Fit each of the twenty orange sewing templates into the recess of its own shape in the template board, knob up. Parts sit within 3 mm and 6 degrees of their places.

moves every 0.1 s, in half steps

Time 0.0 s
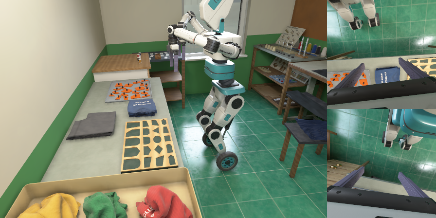C528 R533624732500600500520500402128e556546803 L512618629500600500519500402128e569569584

hold
B500500503
B500500512
B500500524
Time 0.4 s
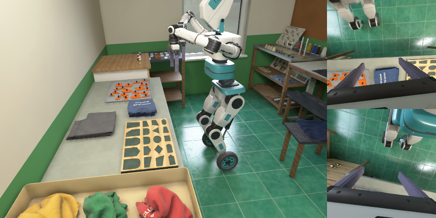C528 R532625730500600500522500402128e555546802 L514617626500600500522500402128e571569583

L501500497 B500500537
R499500498 B500500548
B500500557
L502500499 B500500564
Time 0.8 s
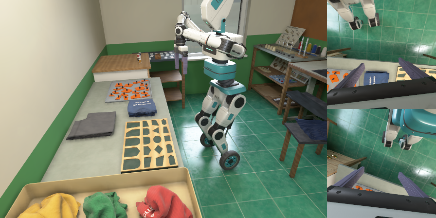C528 R528625716500600500537500407128e541546792 L527617611500600500536500407128e588569577

R501500497 B500500570
B500500574
B500500576
B500500576
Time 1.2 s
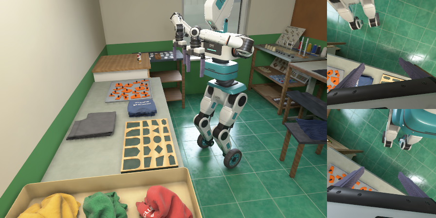C528 R527625695500600500557500418128e523545772 L549617592500600500556500417128e616569573

L500500500 B500500575
B500500571
B500500565
B500500557
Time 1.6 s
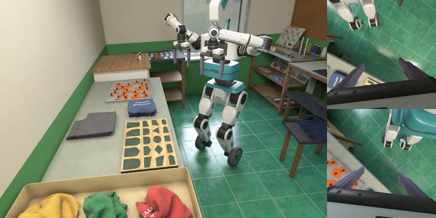C528 R530625675500600500572500431128e510545749 L573618580500600500572500431128e643569575

B500500548
R499500503 B500500537
L498500501 B500500526
B500500514
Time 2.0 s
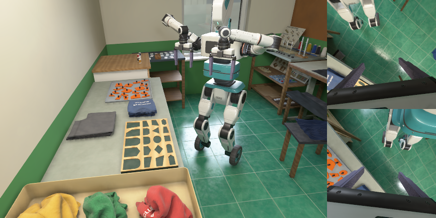C528 R533624667500600500579500439128e504545736 L585618576500600500579500439128e658569579

R498500501 L496500502
hold
hold
hold
hold
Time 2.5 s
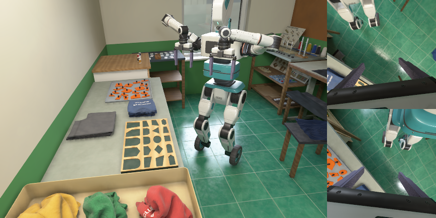C528 R533624667500600500579500439128e504546735 L585618576500600500579500439128e658569579

B502500499
B509500497
B520500495
B531500492
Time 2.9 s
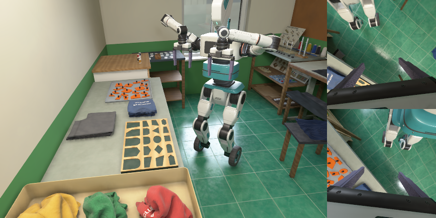C528 R529624663500600500579500438128e502546733 L581617572500600500578500438128e655569576

B540500489
B548499486
B554499484
B560499482
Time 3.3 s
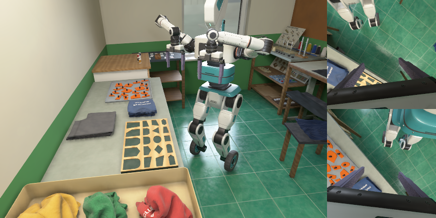C528 R514624650500600500576500435128e491546722 L561617557500600500576500435128e637569559

B564499481
B567499481
B567499481
B566499481
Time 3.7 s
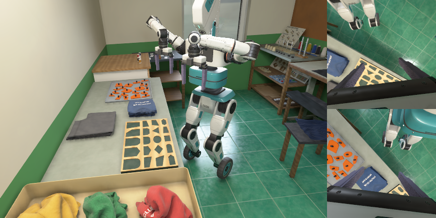C528 R492625634500600500572500430128e474546707 L535618538500600500572500430128e611569535

B564499482
B560499483
B554499484
B547499486
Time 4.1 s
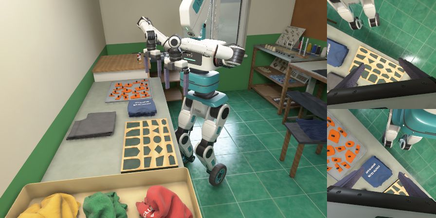C528 R473625621500600500568500427128e458546695 L510618522500600500568500427128e585569516

B539499489
B529500491
B519500494
B509500497
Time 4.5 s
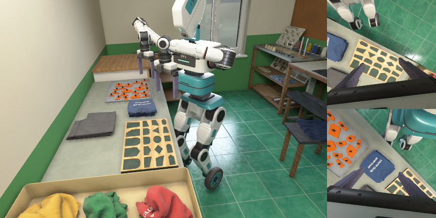C528 R464625615500600500566500425128e450546689 L499618516500600500566500425128e571569506

hold
hold
hold
hold
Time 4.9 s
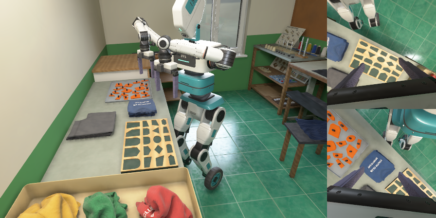C528 R465624616500600500566500425128e449546688 L499618516500600500566500425128e571569506

hold
R500506500e500506500 L500506500e500506500
R500520500e500520500 L500520500e500520500
R500538500e500536500 L500538500e500536500
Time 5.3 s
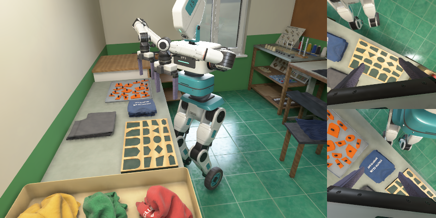C528 R464628615500600500566500425128e449547688 L499621516500600500566500425128e571571506

R500548500e499544498 L500548500e500546500
R500552500e497546499 L500552500e501548497
R500548500e497542499 L500548500e502544499
R500538500e500538500 L500538500e500538500
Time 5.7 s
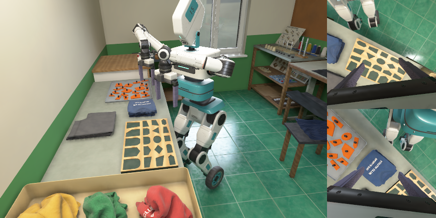C528 R464638615500600500566500425128e449557688 L499632516500600500566500425128e571581505

R500522500e504534503 L500522500e499530503
L500506500
hold
hold
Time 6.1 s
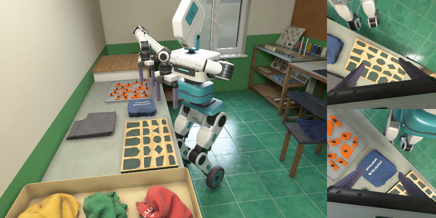C528 R464640615500600500566500425128e449561688 L499633516500600500566500425128e571585506

hold
hold
R500500500500500500460 L512500492500498500500
R500500500500500500460 L525500483500496500500
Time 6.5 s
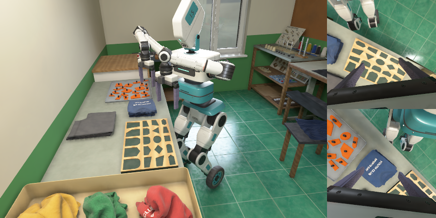C528 R464640615500600500566500425128e449561688 L501633515500600500567500426128e572585506

R500500500500500500460 L545500469500494500500
R500500500500500500460 L563500460500490500500
R500500500500500500460 L582500453500486500500
R502500499500500500460 L597500452500486500500
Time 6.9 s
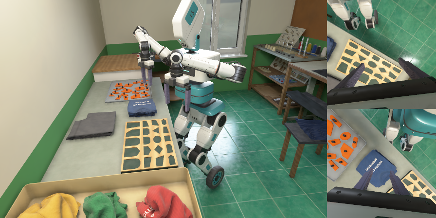C528 R464640615500600500566500425052e449561688 L516633506499600500573500432128e585588503

R502500499500500500464 L609500455500484500500
L616500459501484497500e605522509
L618500468501484497500e602522517
L616500478501482497500
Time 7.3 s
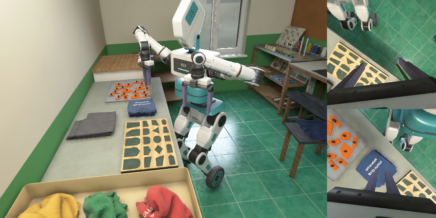C528 R464640615500600500566500425027e449561688 L541633498499600500581501441128e608593505

L612500487499482498500
L601498493499484498500
L575498499501490497500e558514527
R498500501 L548500503501494497500e540500523
